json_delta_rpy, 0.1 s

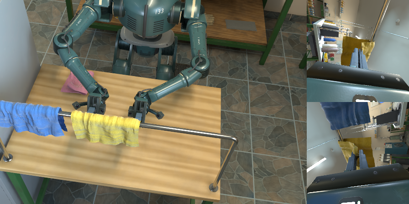R 732 -141 1098, 90 -1 44, 44 0 -90, 10. L 726 41 1098, 90 -1 44, -44 1 90, 2. Base. Camera 1474 107 2210, -61 -1 -79, -11 99 7

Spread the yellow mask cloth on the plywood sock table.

{"right": {"grip": 0.05}, "left": {"grip": 0.00}}
